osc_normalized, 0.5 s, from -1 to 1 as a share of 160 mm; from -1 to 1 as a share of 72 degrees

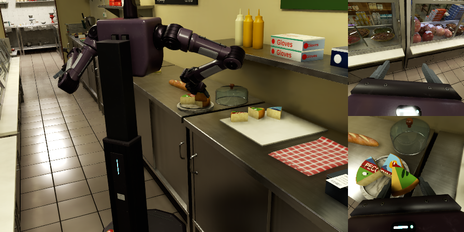R 433 -205 113, 70 -12 -71, -17 -99 0, 68. L 115 628 252, -43 70 -57, 85 52 0, 89. Base. Camera -1421 -1027 688, 83 46 -33, 47 -88 -5

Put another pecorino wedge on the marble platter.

[0.049, 0.518, -0.002, -0.001, 0.006, -0.229, -0.09, 0.002, 0.011, -0.006, 0.000, 0.000, 0.000, -0.62, 0.000, 0.000, 0.000]
